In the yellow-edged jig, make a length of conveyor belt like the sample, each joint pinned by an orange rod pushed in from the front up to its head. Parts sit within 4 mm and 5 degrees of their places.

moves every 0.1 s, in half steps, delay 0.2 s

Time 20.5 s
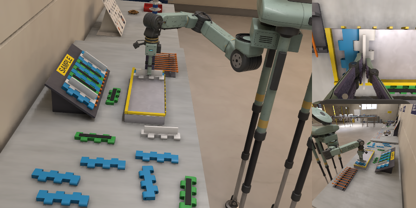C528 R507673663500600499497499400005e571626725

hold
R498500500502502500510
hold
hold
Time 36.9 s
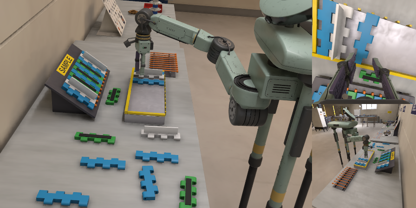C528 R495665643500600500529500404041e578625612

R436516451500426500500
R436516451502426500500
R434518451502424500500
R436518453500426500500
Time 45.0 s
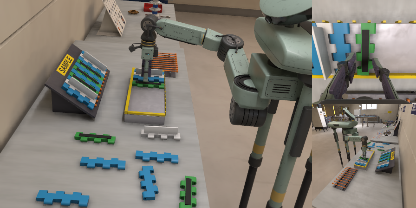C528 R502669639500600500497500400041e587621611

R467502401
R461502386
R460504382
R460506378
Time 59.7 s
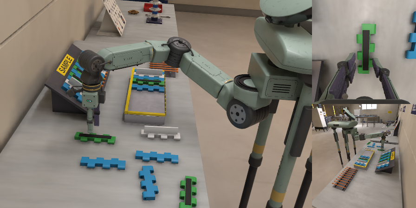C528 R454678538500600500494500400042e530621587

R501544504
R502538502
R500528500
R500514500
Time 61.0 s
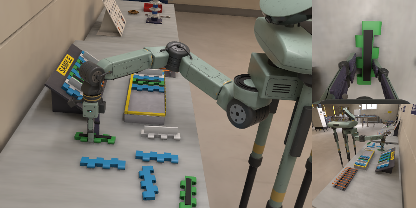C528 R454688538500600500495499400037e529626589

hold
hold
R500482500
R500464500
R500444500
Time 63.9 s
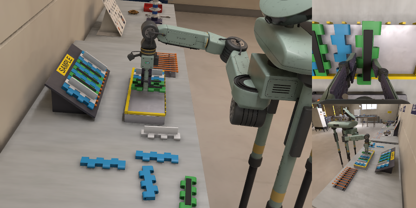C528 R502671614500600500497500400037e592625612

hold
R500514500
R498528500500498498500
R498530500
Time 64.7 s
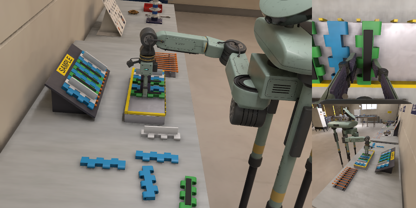C528 R502678615501600500498500400037e591628613

R500500530
R500500516
hold
hold
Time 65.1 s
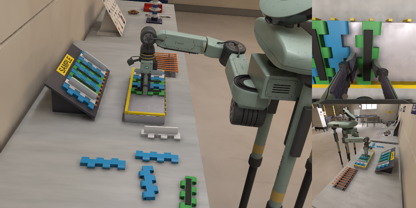C528 R502678621501600500498500400037e591628613

R498500500500500500510
R498500500500500500504
hold
hold
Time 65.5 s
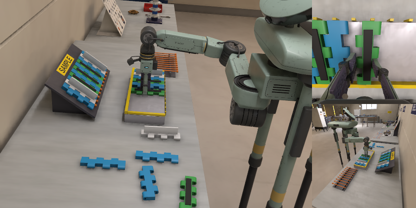C528 R502678621500600500498500400039e591628613

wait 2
R500482500
R500464500
R499448494500500502500
R496446483
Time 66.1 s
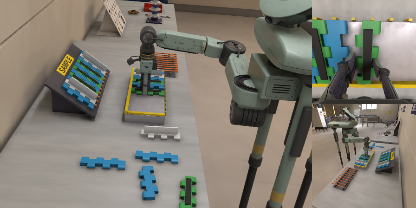C528 R502677621500600500498500400041e591628613

R489464464
R482484441
R473500416
R468504395
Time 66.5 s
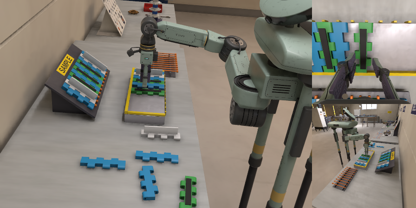C528 R501667618499600500498500400041e590623612

R465506384
R464506378
R462508376498498500500
R462508376
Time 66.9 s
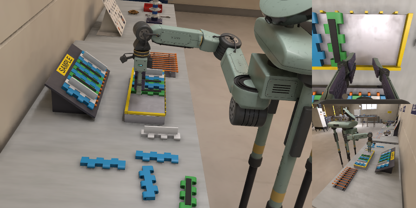C528 R494668596500600501498501400041e583620611

R463506374
R463506374
R463506374e413492468
R464506378e412494462
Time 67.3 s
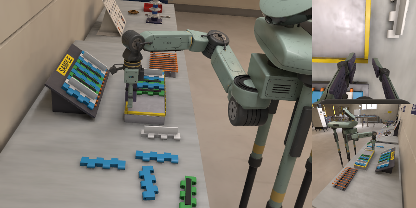C528 R486669570500600500499500400041e568617607

R462506376500498500500
R461506374
R463506374
R464508376
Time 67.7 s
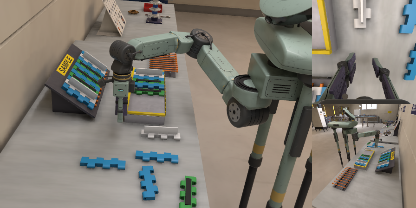C528 R478670543500600501499501400041e549615599

R465506384498498502500e418512434
R465506388e418534434
R472510409e437528443
R479514431e456514452
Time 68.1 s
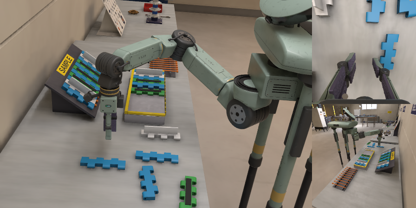C528 R470672516500600501500501400041e530614584

R488522458e473514472
R494530481e487516490
R497522495
hold
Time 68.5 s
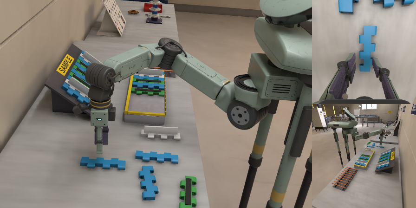C528 R466675501500600500500500400041e519619574

R500500500
hold
R500502500500500500507
R500510502
R502522502
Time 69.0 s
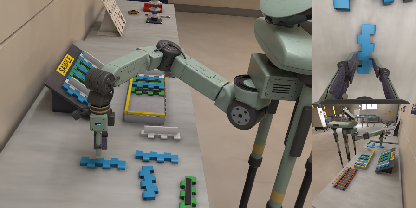C528 R465678500500600500500500400041e519620573

R501536504
R499542504
R500538502
R500528500
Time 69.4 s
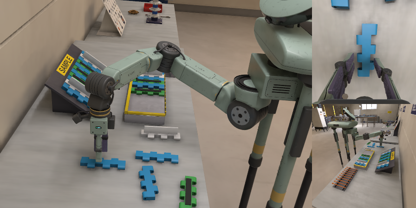C528 R466682501500600500500500400048e518622574

R500514500
hold
R500500500
hold
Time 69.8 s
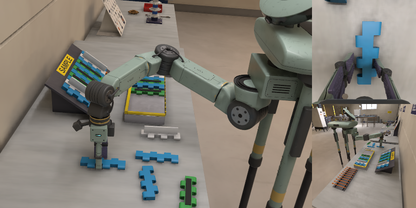C528 R466688501500600500500500400048e518625575

R500500500500500500479
hold
hold
hold
hold
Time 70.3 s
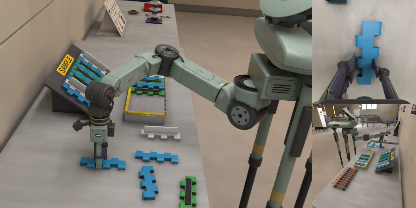C528 R465688501500600500500500400037e518625575

hold
hold
hold
R500484500
R500464500
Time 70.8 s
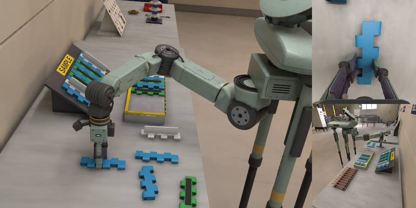C528 R465688501500600500500500400037e518625575

R502446502
R505440511
R510450530
R517468553
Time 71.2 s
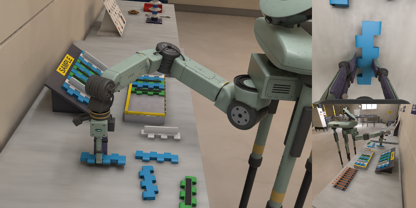C528 R466682501500600500500500400037e519622574

R526480576500502500500
R534486595
R540486608
R541486617
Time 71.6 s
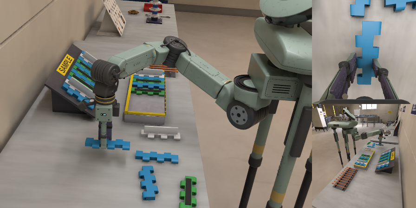C528 R469674512499600500500500400037e526618582

R542484619500502498500e586510566
R542484621
R542486621
R542486619
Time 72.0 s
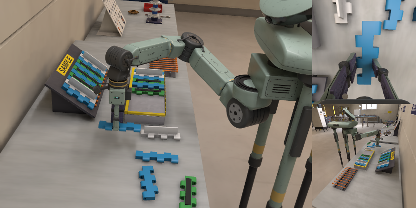C528 R478670536499600500499500400037e544619598

R544484623
R542484621500502498500
R540486618
R540486620
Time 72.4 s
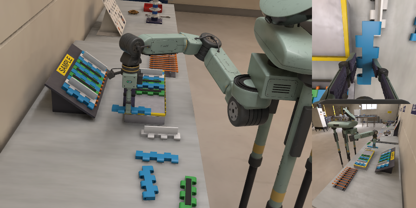C528 R487667562499600499499499400037e565621608

R540486618e576486506
R538486610502502500500e569476499
R532488591
R525496570
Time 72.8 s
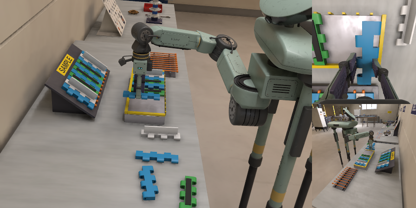C528 R496664588500600499498499400037e582621611

R514516544
R507536523
R503544508
R502540502
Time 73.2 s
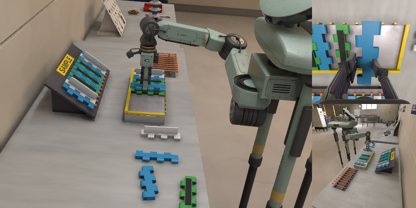C528 R502664603500600500497499400037e590621611

R500522500
R500508500
hold
hold
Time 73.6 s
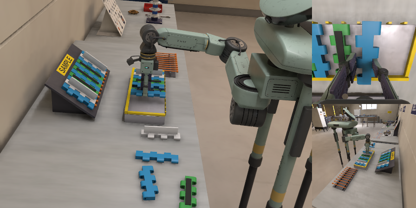C528 R502672605500600500497500400037e591625612

R498514500
R498526500498500500500
R498528500
R499522504
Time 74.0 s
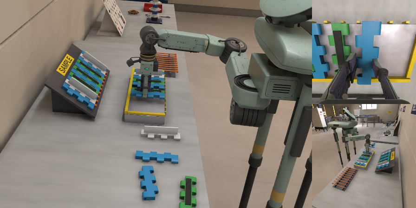C528 R502674605500600500497500400037e591626613

R500512518
R500504530
R499500534
R500500530
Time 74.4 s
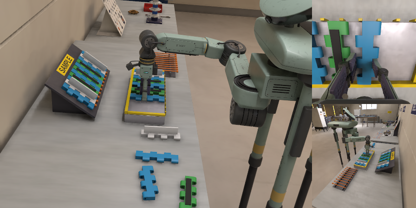C528 R502678607500600499497499400037e591628613

R500500518
hold
hold
hold
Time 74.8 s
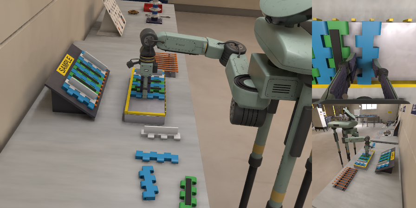C528 R502678612500600499497499400037e591629613

R498500500500500500510
R498500500500500500504
hold
hold
hold
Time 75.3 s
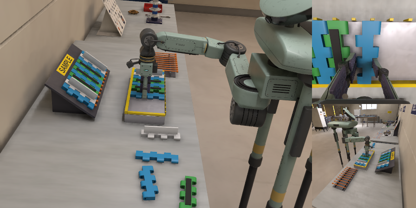C528 R502678612500600499497499400040e591629613

hold
R500482500
R500462498
R500444498502500500500
R501436494502498500500
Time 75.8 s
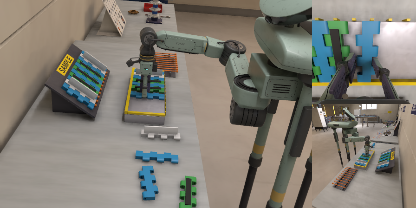C528 R502675612500600499497499400041e591628613

R505450475500492500500
R513472451500486498500
R518492426500480498500
R521502404500474500500
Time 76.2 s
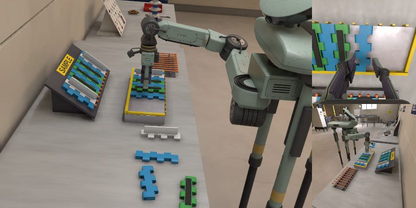C528 R502664608500600500501500400041e591622612

R525508388498468500500
R529508377498464500500
R529508373498462500500
R530508371498462500500
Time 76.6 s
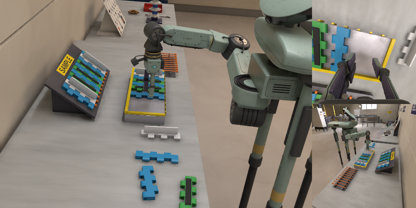C528 R507665587500600500522500402041e593621611

R530510367498462498500
R528510371498464498500
R528510367498462500500
R530508369498462500500
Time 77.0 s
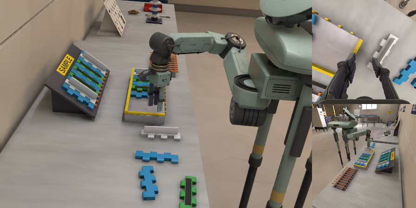C528 R514666560500600501548501412041e588620611

R530508371498462500500
R530508369498462500500
R530508371496464497500
R530508369496464497500e364502445
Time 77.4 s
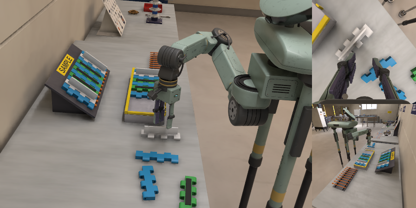C528 R520668532500600502570501429041e572615608

R528508367498462500500e352510430
R528510367498462500500e349518409
R530508369498462500500e365506391
R530508371496464499500e377514376
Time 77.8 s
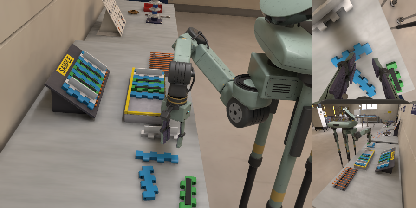C528 R526670504500600501587501450041e545613595

R527508374498466500500e393516368
R526508382498466500500e418506372
R524510400498472500500e444498390
R516514424498478500500
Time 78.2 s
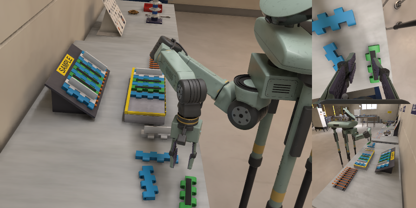C528 R533672477500600501597500475041e518615569

R508524453498486500500
R503530476
R501522492
hold
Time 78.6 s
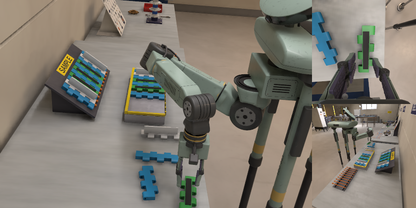C528 R536676464500600501599500489041e509615550

R500500500
hold
R500502500498500500507
R498510502
R497520504
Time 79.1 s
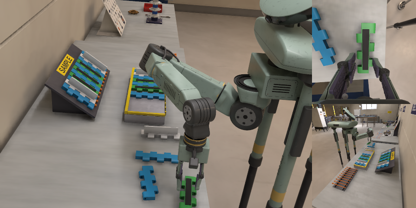C528 R536678463500600501599500489041e508616549

R497534504
R497542504
R498538502
R500528500
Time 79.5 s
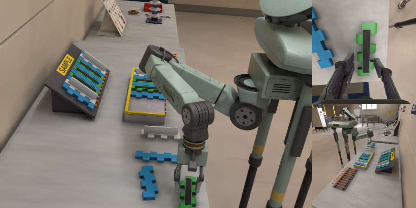C528 R536682464500600500599500489048e508618550

R500516500
hold
hold
hold
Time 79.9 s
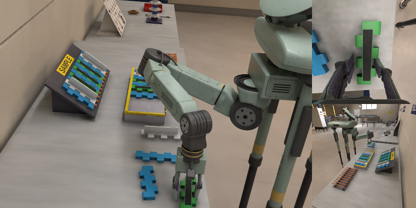C528 R535688464500600500599500489048e507620549

R500500500500500500479
hold
hold
hold
hold
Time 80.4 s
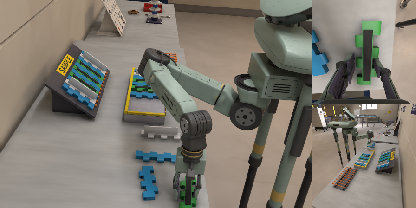C528 R535688464500600500599500489042e507620550

hold
hold
hold
R500482500
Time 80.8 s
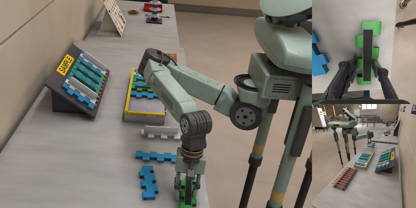C528 R535688464500600500599500489037e507620550

R500462502
R496450514500504500500
R492450527500508500500
R487464553500516500500
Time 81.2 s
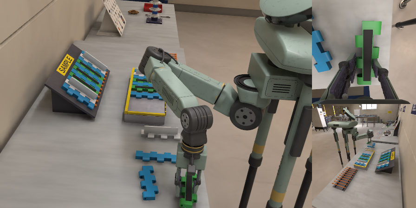C528 R535683464500600500599500488037e508619550

R482480576502524500500
R474488599502532500500
R470486617502538500500
R469484627500542500500e595526632
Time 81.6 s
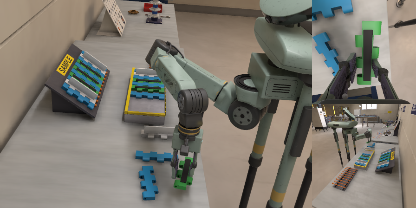C528 R532676477500600499597500475037e514616563

R467484627502542500500e603532621
R466486629502542498500e613528604
R466484631502542498500e619526591
R466484631502542500500e621524575
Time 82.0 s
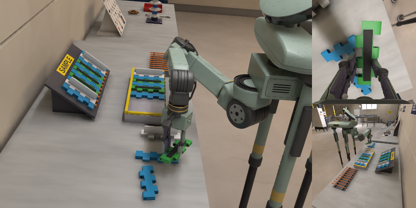C528 R525673504499600499585500447037e533621591

R466484631502542500500e632492556
R466484631502542500500e626482539
R466482629502542500500
R464484630502544500500e597480513
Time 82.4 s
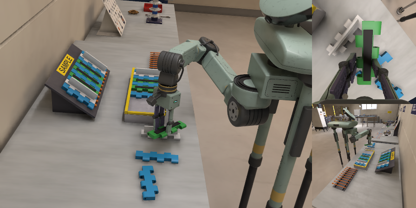C528 R518670531500600499564499424037e560625607

R464486630502542500500e586470504
R466484631502542500500e565478499
R466482631502542500500e544492500
R464484628502542500500
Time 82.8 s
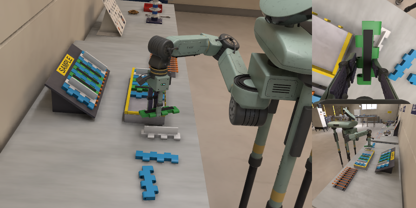C528 R511667559500600499538499407037e581622611

R468486621502538500500
R472488603502534500500
R477494582504528501500
R485516550504516501500
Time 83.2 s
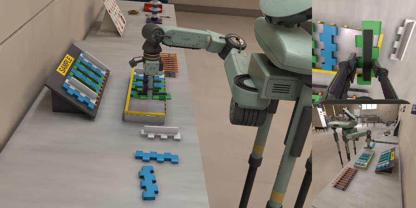C528 R505663585500600499509499400037e589621611

R490536529502510500500
R494544513
R497540506
R500526500
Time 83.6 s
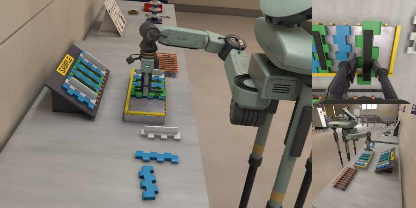C528 R502668595500600500497500400037e589622612

hold
hold
hold
R498514500
R498528500
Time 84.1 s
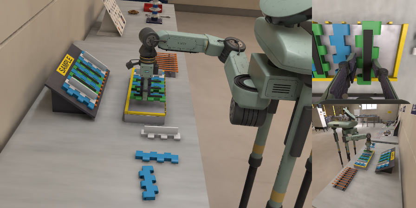C528 R502672595500600500497500400037e590625612

R498530500
R497522504
R500512516
R500504530
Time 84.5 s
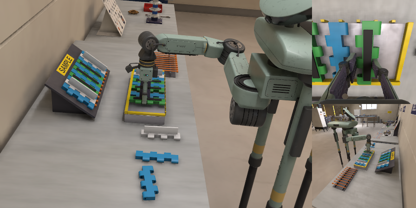C528 R502677595500600500497500400037e589627613

R499500534
R500500530
R500500518
hold
